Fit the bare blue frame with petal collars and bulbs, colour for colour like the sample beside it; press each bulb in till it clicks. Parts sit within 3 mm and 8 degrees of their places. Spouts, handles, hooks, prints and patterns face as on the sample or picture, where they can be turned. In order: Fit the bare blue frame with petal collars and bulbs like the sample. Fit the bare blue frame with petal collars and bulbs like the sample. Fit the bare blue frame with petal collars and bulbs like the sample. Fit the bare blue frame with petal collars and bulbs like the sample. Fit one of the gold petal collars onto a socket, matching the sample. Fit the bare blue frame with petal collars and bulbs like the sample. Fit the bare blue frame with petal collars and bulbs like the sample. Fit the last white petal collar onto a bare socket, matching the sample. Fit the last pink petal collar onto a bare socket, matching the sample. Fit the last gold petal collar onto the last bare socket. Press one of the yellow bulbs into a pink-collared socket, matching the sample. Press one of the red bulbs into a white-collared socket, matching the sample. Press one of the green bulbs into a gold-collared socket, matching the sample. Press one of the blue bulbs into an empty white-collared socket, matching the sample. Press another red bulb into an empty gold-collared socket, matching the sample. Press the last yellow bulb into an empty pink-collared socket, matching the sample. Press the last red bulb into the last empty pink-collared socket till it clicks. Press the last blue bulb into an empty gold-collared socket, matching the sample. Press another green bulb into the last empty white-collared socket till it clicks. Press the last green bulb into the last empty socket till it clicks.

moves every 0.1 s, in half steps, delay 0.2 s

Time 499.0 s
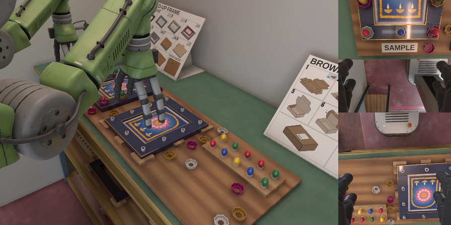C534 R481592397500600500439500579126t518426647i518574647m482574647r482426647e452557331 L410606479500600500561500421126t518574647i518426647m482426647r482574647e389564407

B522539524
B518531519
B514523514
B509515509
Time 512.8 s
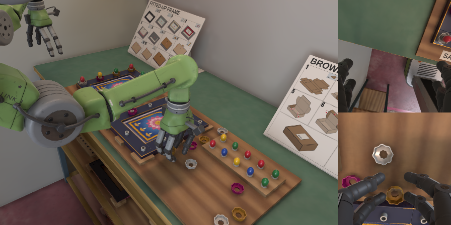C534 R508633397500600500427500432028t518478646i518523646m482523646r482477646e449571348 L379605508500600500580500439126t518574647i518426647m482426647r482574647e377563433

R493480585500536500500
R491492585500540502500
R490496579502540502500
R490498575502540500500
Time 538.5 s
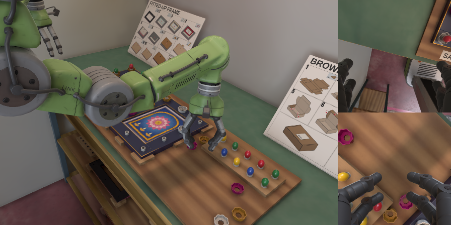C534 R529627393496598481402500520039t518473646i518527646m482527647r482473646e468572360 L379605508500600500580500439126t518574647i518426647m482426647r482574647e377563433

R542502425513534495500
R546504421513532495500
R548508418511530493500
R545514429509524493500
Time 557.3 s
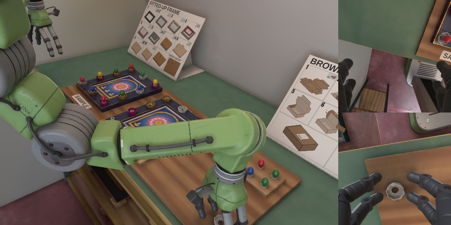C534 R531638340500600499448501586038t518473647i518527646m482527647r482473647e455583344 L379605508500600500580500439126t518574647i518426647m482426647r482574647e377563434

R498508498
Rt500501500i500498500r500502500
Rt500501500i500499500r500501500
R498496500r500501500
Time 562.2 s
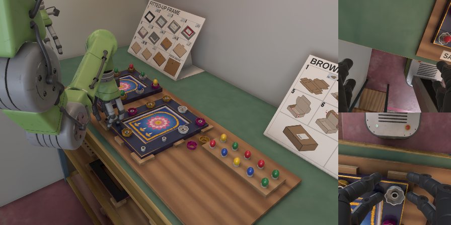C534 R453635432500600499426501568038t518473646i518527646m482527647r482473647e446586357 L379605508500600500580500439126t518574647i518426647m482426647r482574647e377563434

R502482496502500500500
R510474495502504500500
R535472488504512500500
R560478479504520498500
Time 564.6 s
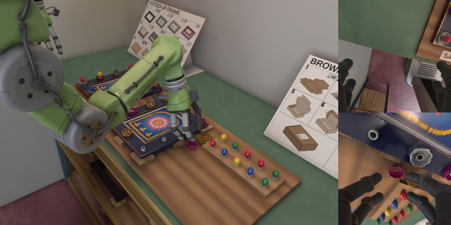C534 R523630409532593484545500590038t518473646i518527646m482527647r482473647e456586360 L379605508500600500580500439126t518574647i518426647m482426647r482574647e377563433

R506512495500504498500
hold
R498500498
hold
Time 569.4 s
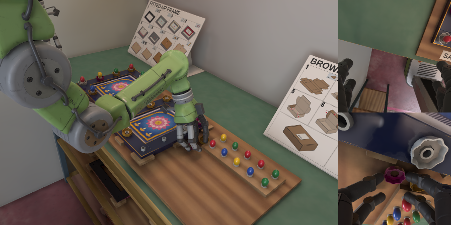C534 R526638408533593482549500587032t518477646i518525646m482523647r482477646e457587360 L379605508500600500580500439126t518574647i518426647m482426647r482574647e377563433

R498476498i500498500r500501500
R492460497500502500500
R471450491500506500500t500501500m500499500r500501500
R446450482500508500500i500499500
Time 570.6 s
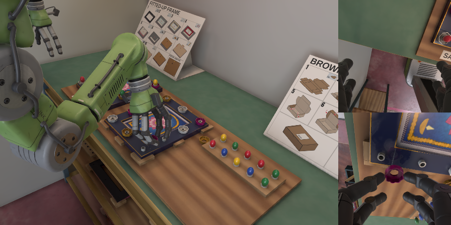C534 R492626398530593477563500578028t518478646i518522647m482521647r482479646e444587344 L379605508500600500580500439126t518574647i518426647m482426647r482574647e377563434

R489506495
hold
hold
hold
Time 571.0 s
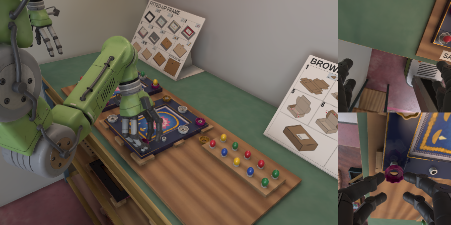C534 R488628397529593476564500577028t518478646i518522647m482521647r482479646e443587341 L379605508500600500580500439126t518574647i518426647m482426647r482574647e377563434

R500508498
R500516498500498500500
R500518498
R500514496
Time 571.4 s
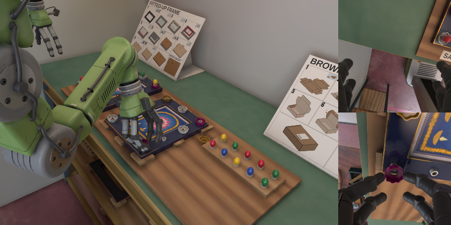C534 R488630397529593476564500577028t518478646i518522647m482521647r482479646e443587341 L379605508500600500580500439126t518574647i518426647m482426647r482574647e377563434

R500512496
R500510498
R500506498t500499500i500501500m500502500r500499500
R500504498t500497500i500503500m500504500r500496500
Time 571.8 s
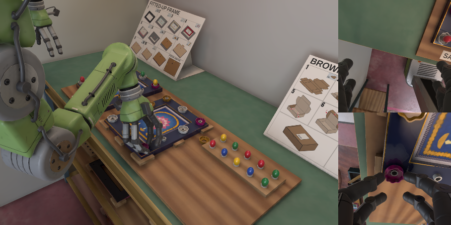C534 R488633397529593476563500577028t518478646i518522647m482521647r482479646e443588341 L379605508500600500580500439126t518574647i518426647m482426647r482574647e377563434

Rt500495500i500505500m500506500r500494500
hold
hold
hold
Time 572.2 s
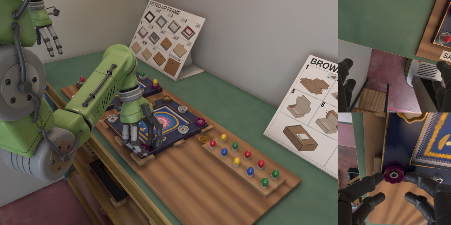C534 R488633397529593476563500577036t518474646i518526647m482526647r482474646e443588341 L379605508500600500580500439126t518574647i518426647m482426647r482574647e377563434

R500496498
R500492498
R500484498500500502500
R506476499500500504500
R525472511507502507500
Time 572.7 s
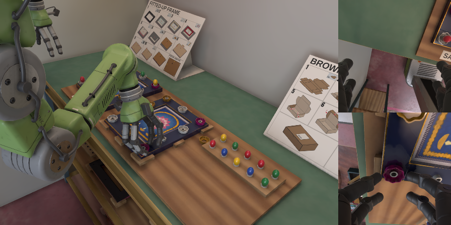C534 R488632397529593476563500577038t518473646i518527647m482527647r482473646e443588341 L379605508500600500580500439126t518574647i518426647m482426647r482574647e377563434

R547476523511504513500
R562482530516508520500
R566486533521510526500
R564490531525508526500
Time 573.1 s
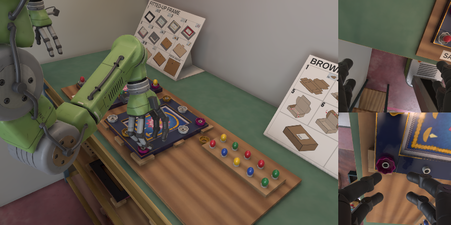C534 R495627400521596481565501576038t518473646i518527647m482527647r482473646e447587349 L379605508500600500580500439126t518574647i518426647m482426647r482574647e377563433

R561492526525508524500
R557492522527508523500
R555492522527510525500
R557494524527510523500
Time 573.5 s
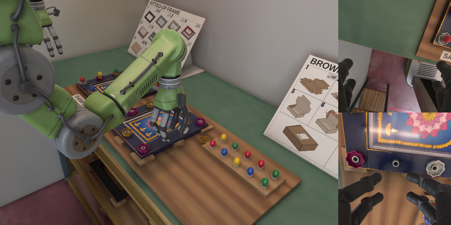C534 R508625408502600497570501572038t518473646i518527647m482527647r482473646e457586357 L379605508500600500580500439126t518574647i518426647m482426647r482574647e377563433

R559496524527508523500
R561502526527508523500
R561508526526510521500
R555522522524510518500
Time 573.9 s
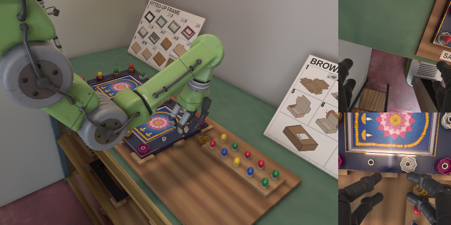C534 R520625414483597517574501567038t518473646i518527647m482527647r482473646e471583362 L379605508500600500580500439126t518574647i518426647m482426647r482574647e377563433

R544532517522508514500
R525532509515504508500
R508524503508502503500
R500514498
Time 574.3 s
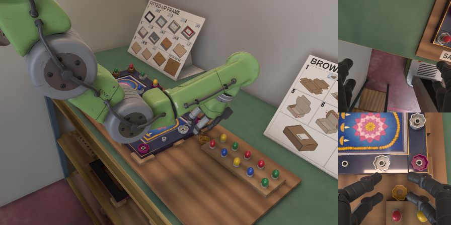C534 R531630419472590533578501563038t518473646i518527647m482527647r482473646e480581363 L379605508500600500580500439126t518574647i518426647m482426647r482574647e377563433

hold
R498500498500500500500
hold
hold
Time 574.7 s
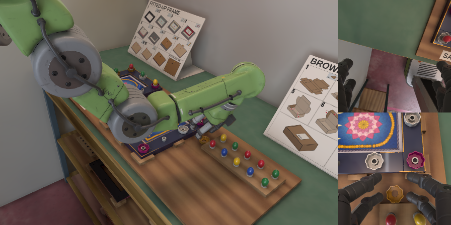C534 R531632419472589535578500562038t518473646i518527647m482527647r482473646e480581362 L379605508500600500580500439126t518574647i518426647m482426647r482574647e377563433

R498512498
R496522498
R496524498
R500520498t500502500i500497500m500497500r500502500
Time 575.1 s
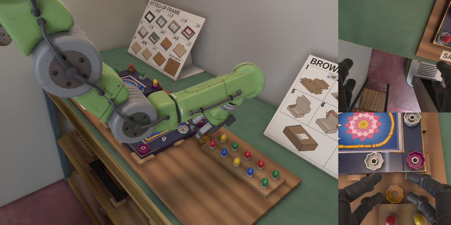C534 R531634419471589535578501562038t518473646i518527647m482527647r482473646e480581362 L379605508500600500580500439126t518574647i518426647m482426647r482574647e377563433

R500514498t500505500i500495500m500495500r500504500
R500506498
Rt500501500i500498500m500498500r500501500
Rt500501500i500498500m500498500r500501500
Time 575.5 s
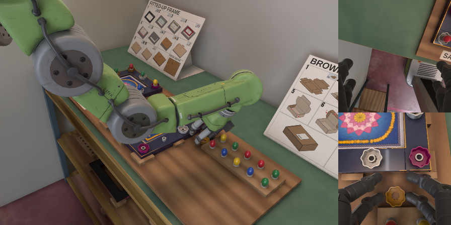C534 R531638420471589535578500563032t518476646i518524647m482525647r482475646e480581362 L379605508500600500580500439126t518574647i518426647m482426647r482574647e377563433

R498498498m500498500r500501500
R498492498
R498480498m500498500r500502500
R494468499500498500500i500501500m500499500
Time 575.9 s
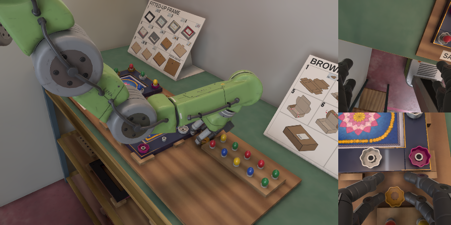C534 R531638419471589535578500562028t518478646i518522647m482523647r482476646e480581362 L379605508500600500580500439126t518574647i518426647m482426647r482574647e377563433

R479458496500492500500m500501500
R459452492500486500500m500501500
R434460487500480500500
R414474483500474500500
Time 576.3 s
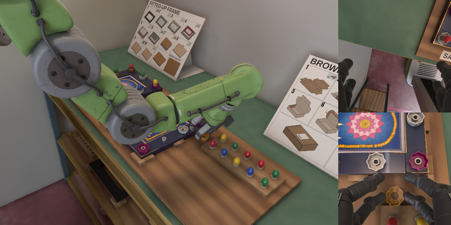C534 R528631419470589534576500565028t518478646i518522647m482522647r482478646e478582362 L379605508500600500580500439126t518574647i518426647m482426647r482574647e377563433

R404488482500472502500m500499500
R408496482500474502500
R422502484500480502500
R436504489500486502500
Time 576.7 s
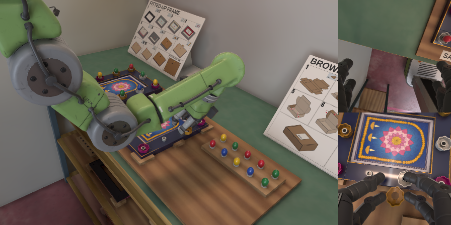C534 R510626416465589529563500578029t518478646i518522647m482523647r482478646e466586358 L379605508500600500580500439126t518574647i518426647m482426647r482574647e377563433

R457508493498490502500
R473508493
R487504495
hold
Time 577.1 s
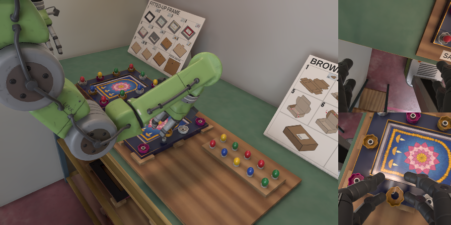C534 R499627413463589525555500583029t518478646i518522647m482522647r482478646e460587355 L379605508500600500580500439126t518574647i518426647m482426647r482574647e377563433

hold
hold
R500508500
R500516500
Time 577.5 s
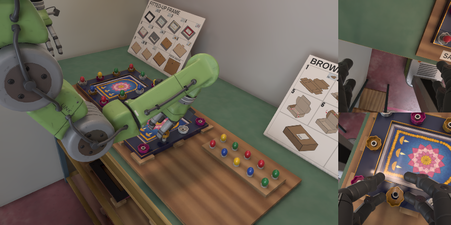C534 R498628413462589524555501583029t518478646i518522647m482522647r482478646e459587355 L379605508500600500580500439126t518574647i518426647m482426647r482574647e377563433

R500516498502498500500
R500514498
R500512498500500500500
R500510498t500497500i500503500m500503500r500497500
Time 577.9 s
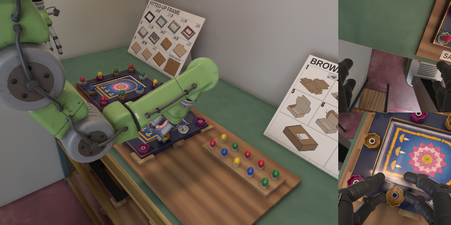C534 R498631413462589525555500584029t518478646i518522647m482522647r482478646e459588354 L379605508500600500580500439126t518574647i518426647m482426647r482574647e377563433

R500506498t500495500i500505500m500505500r500495500
R500504498
hold
hold
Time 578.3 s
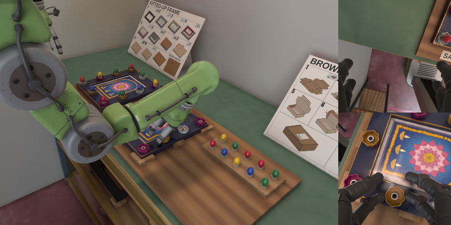C534 R498633413462589524555501584037t518474646i518526647m482526647r482474646e459588354 L379605508500600500580500439126t518574647i518426647m482426647r482574647e377563433

hold
R500496498
R500492498t500502500i500497500m500497500r500502500
R502482498t500505500i500495500m500495500r500504500
R508474499500496498500i500495500m500495500
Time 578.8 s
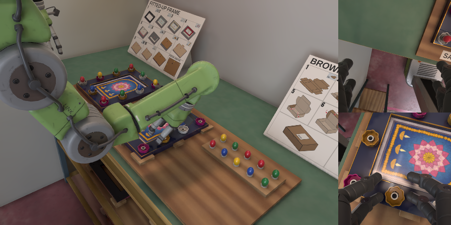C534 R498632413462589524555501584038t518473646i518527647m482527647r482473646e459588355 L379605508500600500580500439126t518574647i518426647m482426647r482574647e377563433

R534472500497488494500t500505500i500495500m500495500r500504500
R561476502495480490500t500501500i500499500m500499500r500501500
R575482504493472487500t500501500i500498500m500498500r500501500
R575490504492466483500t500501500r500501500
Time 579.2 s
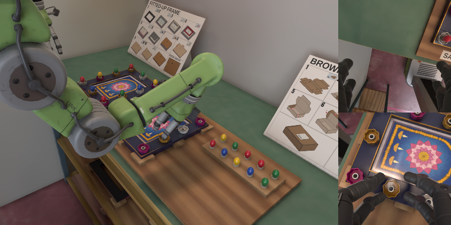C534 R505627413463591520548500588027t518479646i518522647m482522647r482477646e465585358 L379605508500600500580500439126t518574647i518426647m482426647r482574647e377563433

R571492504494466481500i500498500m500498500
R565494503494466481500
R561494504496466480500r500501500
R559494504498466480500r500502500
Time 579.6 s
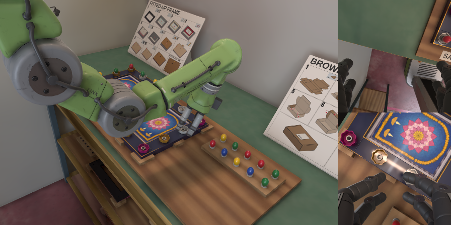C534 R521626415472596507525500597024t518480646i518520647m482520647r482478646e476578366 L379605508500600500580500439126t518574647i518426647m482426647r482574647e377563433

R559494504498464480500
R559494506500464480500
R563498505502466480500
R567498503502468480500
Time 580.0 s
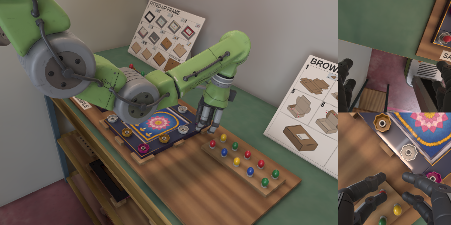C534 R534625416484599500499500600024t518480646i518520647m482520647r482480646e482574371 L379605508500600500580500439126t518574647i518426647m482426647r482574647e377563433

R568504501502470482500
R564508501502474484500
R546514499503482488500
R526516497503490494500
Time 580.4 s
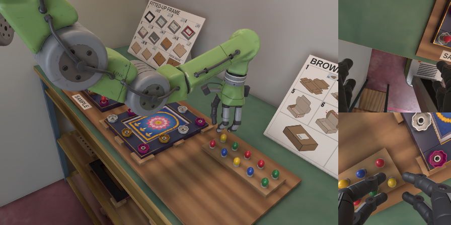C534 R549626417497600499476500597024t518480646i518520647m482520647r482480646e487571374 L379605508500600500580500439126t518574647i518426647m482426647r482574647e377563433

R508510499
hold
R498498498
hold
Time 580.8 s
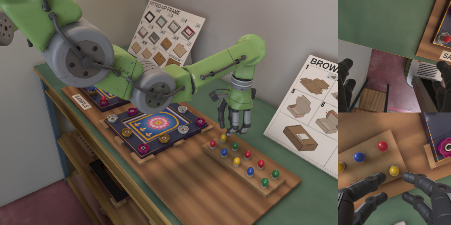C534 R552628417499600500472500596024t518480646i518520647m482520647r482480646e489571374 L379605508500600500580500439126t518574647i518426647m482426647r482574647e377563433

R500502498
R500514498500500498500
R500524496e498496498 Le500502502
R498528496
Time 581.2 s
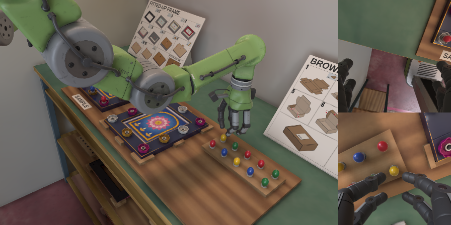C534 R552630417500600500472500596024t518480646i518520647m482520647r482480646e488571374 L379605508500600500580500439126t518574647i518426647m482426647r482574647e377563433

R498526496
R498520498
R500506498
hold
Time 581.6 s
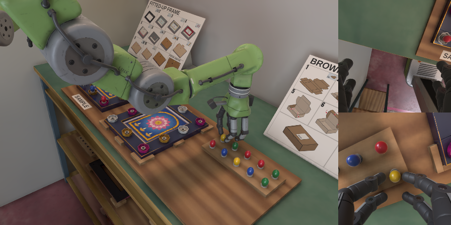C534 R552635416500600500472500596024t518480646i518520647m482520647r482480646e488571373 L379605508500600500580500439126t518574647i518426647m482426647r482574647e377563433

hold
hold
Rt500505500i500495500m500495500r500504500
hold
Ri500495500m500495500
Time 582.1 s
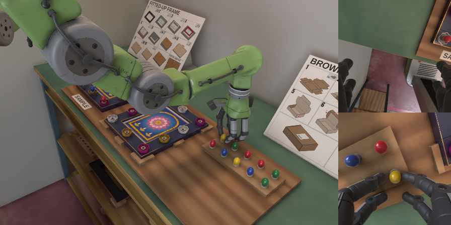C534 R552635416500600500472500596022t518481646i518519647m482519647r482480646e488571373 L379605508500600500580500439126t518574647i518426647m482426647r482574647e377563433

Rt500504500i500496500m500496500r500504500
Rt500501500i500498499m500498499r500501500
R500500498t500504498i500493497m500494497r500505498
Rt500507496i500487494m500490495r500509496
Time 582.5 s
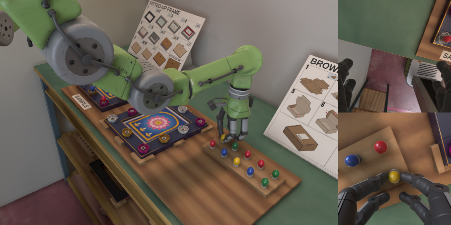C534 R552635416500600500472500596015t518485647i518516647m482514647r482485646e488571373 L379605508500600500580500439126t518574647i518426647m482426647r482574647e377563433

Rt500509496i500486494m500489495r500511495
R498496498i500487495m500492497r500508497
R498492498
R498484498
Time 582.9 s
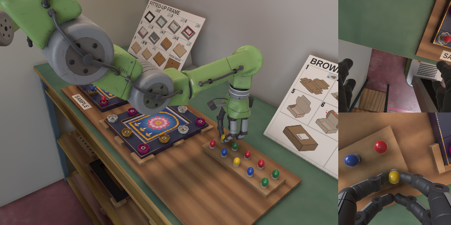C534 R552635416500600500472500596013t518485646i518514646m482505642r482492643e488571373 L379605508500600500580500439126t518574647i518426647m482426647r482574647e377563433

R498470500
R493454507
R482440520
R466442540
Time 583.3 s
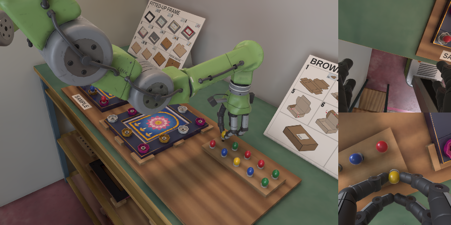C534 R552630417500600500472500596013t518485646i518514646m482505643r482492643e488571374 L379605508500600500580500439126t518574647i518426647m482426647r482574647e377563433

R446460562
R439482569
R445496564
R459502549
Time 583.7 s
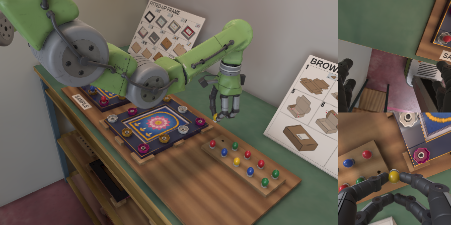C534 R542621429501600500472500596013t518485646i518514646m482505643r482492643e484569379 L379605508500600500580500439126t518574647i518426647m482426647r482574647e377563433

R473506531
R486506516
R492502505
hold
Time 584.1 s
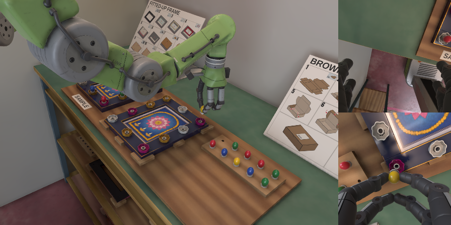C534 R536622437500600499472501596013t518485646i518514646m482505643r482492643e482569382 L379605508500600500580500439126t518574647i518426647m482426647r482574647e377563433

R500498496
hold
hold
R500512498
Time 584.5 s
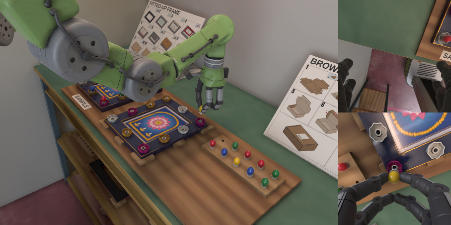C534 R535622437500600500472500596013t518485646i518514646m482505643r482492643e482569382 L379605508500600500580500439126t518574647i518426647m482426647r482574647e377563433

R500526498
R500530498
R500526498
R500522496
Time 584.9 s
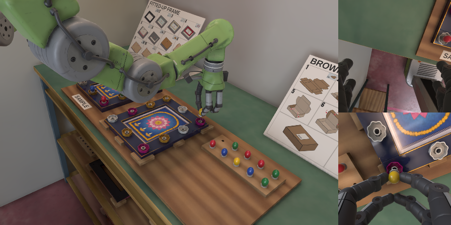C534 R536627437500600500472500596013t518485646i518514646m482505643r482492643e482570382 L379605508500600500580500439126t518574647i518426647m482426647r482574647e377563433

R500516496
R500512498
R498510498
hold
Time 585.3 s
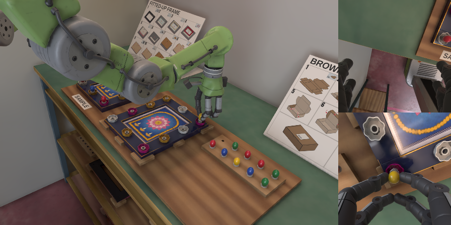C534 R536631437500600500472500596013t518485646i518514646m482505643r482492643e481571382 L379605508500600500580500439126t518574647i518426647m482426647r482574647e377563433

R500500498
hold
hold
R500506496t500516493i500477490m500486493r500514493
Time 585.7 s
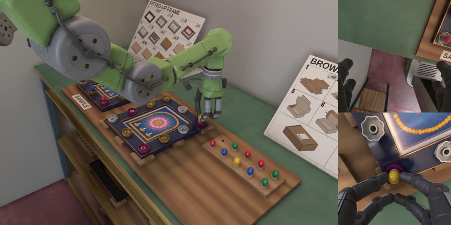C534 R536632437500600500472500596013t518485646i518514646m482505643r482492643e481571382 L379605508500600500580500439126t518574647i518426647m482426647r482574647e377563433

R498512496t500526486i500464479m500473483r500527483
R498520496t500530482i500458472m500468477r500532477
R497526494t500530482i500458472r500532477
R497532494t500530483m500469477
